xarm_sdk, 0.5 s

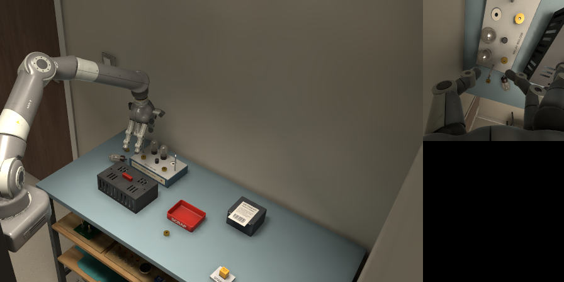R 741 -116 177, 14 -5 -99, -99 3 -14, 51, tips 0 -39 176, 30 124 157, 0 36 178, -30 122 160. Base. Camera -629 -861 1272, 77 25 -58, 37 -93 9
arm.set_servo_cartesian([740.6, -116.2, 177.0, -171.8, -2.8, -92.3])
arm.set_gripper_position(287)
arm.move_thumb(0.0, -39.0, 175.8)
arm.move_index(30.3, 124.3, 157.0)
arm.move_middle(0.0, 35.8, 178.2)
arm.move_ring(-30.3, 121.9, 159.5)
base.move(0.0, 0.0, 0.0)

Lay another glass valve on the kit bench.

arm.set_servo_cartesian([760.9, -183.1, 170.0, -177.6, 24.5, -102.0])
arm.set_gripper_position(286)
arm.move_thumb(0.0, -39.1, 176.1)
arm.move_index(30.3, 124.2, 157.4)
arm.move_middle(0.0, 35.9, 178.2)
arm.move_ring(-30.3, 125.5, 156.0)
